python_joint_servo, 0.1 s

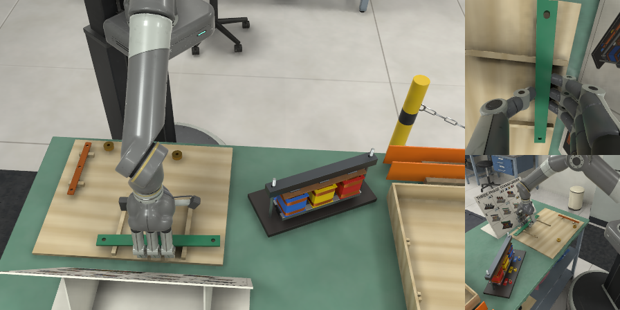R joints 30 49 -15 83 -1 59 -20, 548 -410 832, 0 0 -100, 69 -72 0, 22, tips 0 -24 175, 30 22 178, 0 22 178, -30 22 178. Torso joints 720. Base. Camera 1080 -723 1795, -46 48 -75, 72 70 1
arm.servo_j([0.527, 0.855, -0.264, 1.443, -0.010, 1.029, -0.346])
arm.gripper.move(0.022)
arm.move_thumb(0.000, -0.024, 0.175)
arm.move_index(0.030, 0.022, 0.178)
arm.move_middle(0.000, 0.022, 0.178)
arm.move_ring(-0.030, 0.022, 0.178)
torso.move(0.720)
base.move(0.000, 0.000, 0.000)

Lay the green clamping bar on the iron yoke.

arm.servo_j([0.525, 0.848, -0.267, 1.439, -0.016, 1.043, -0.348])
arm.gripper.move(0.007)
arm.move_thumb(0.000, -0.005, 0.168)
arm.move_index(0.030, 0.010, 0.174)
arm.move_middle(0.000, 0.011, 0.175)
arm.move_ring(-0.030, 0.010, 0.174)
